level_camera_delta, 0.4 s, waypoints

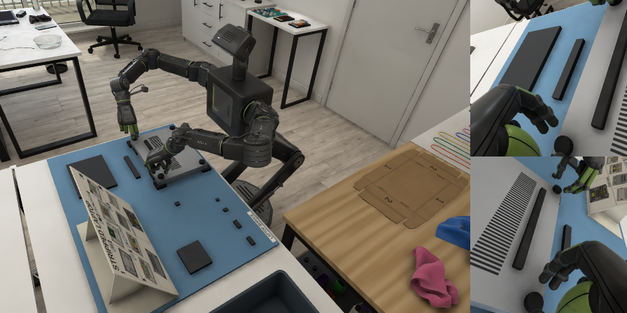R -400 878 1185, 0 100 0, 40 0 -92, 31, tips 15 24 124, 24 70 125, 6 70 125, -10 40 66, -21 39 60. L -237 874 945, 0 100 0, 99 0 -12, 31, tips 15 -24 124, 24 -70 126, 6 -70 125, -10 -40 66, -21 -39 60. Base. Camera 954, 5 64 77, 100 -7 0

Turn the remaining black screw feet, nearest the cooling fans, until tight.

R500500505500475500501t500500500i499500500m500500500r500500500l500500500 L500504501501493500499t500500500i499499500m500500500r500499500l500500500 B500500500
